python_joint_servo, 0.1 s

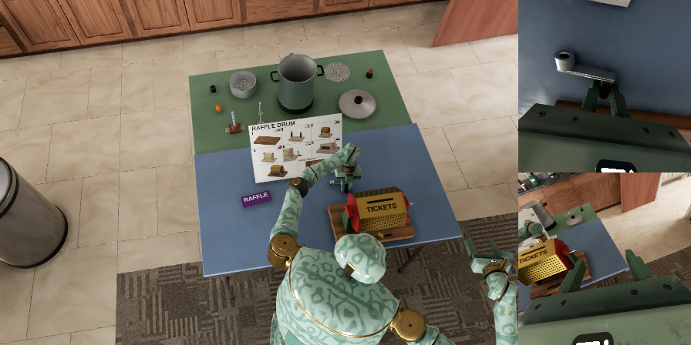R joints 122 98 -76 129 -95 57 -9, 506 -345 322, 80 42 -43, 47 -88 1, 72. L joints 90 23 -70 53 -135 125 20, 621 187 15, -29 -21 -93, 57 -82 0, 21. Torso joints 172. Base. Camera -304 5 1758, 39 29 -87, 53 -84 -4
right.servo_j([2.122, 1.718, -1.334, 2.247, -1.660, 0.988, -0.150])
right.gripper.move(0.072)
left.servo_j([1.579, 0.403, -1.225, 0.933, -2.358, 2.187, 0.356])
left.gripper.move(0.021)
torso.move(0.172)
base.move(0.000, 0.000, 0.000)

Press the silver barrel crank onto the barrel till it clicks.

left.servo_j([1.581, 0.402, -1.227, 0.934, -2.359, 2.189, 0.357])
left.gripper.move(0.000)
